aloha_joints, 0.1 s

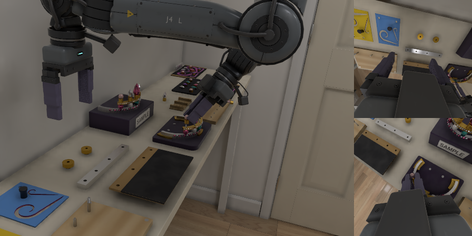R joints 22 33 -108 99 33 -36 40, 247 -13 898, 49 45 -74, 67 -74 0, 12. L joints -1 0 4 99 -2 -98 -2, 426 269 991, 0 0 -100, 0 -100 0, 94. Torso joints 677. Base. Camera 29 817 1247, 27 -88 -38, -94 -33 8
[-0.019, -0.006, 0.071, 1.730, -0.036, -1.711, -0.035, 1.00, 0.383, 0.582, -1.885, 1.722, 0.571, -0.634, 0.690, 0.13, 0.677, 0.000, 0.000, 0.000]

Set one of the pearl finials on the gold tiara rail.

[-0.018, -0.006, 0.071, 1.729, -0.036, -1.711, -0.035, 1.00, 0.381, 0.582, -1.878, 1.709, 0.552, -0.618, 0.711, 0.00, 0.677, 0.000, 0.000, 0.000]
